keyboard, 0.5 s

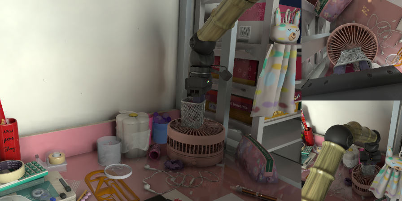R 156 255 847, -1 100 -4, -45 -4 -89, 33. Camera 394, 0 24 97, 100 -2 0

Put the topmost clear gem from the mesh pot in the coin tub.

> a1 r25 s2 j3 x3
